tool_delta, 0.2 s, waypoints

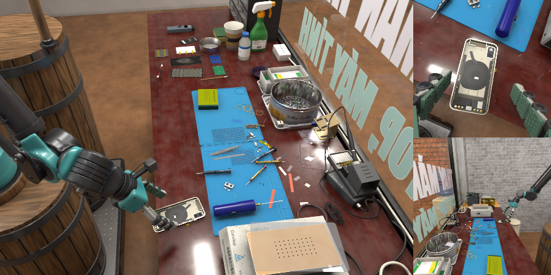R -108 741 513, 53 83 20, 36 0 -93, 92. Camera 802, 0 69 73, 100 0 0

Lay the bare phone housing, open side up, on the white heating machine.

R504492522500502501500
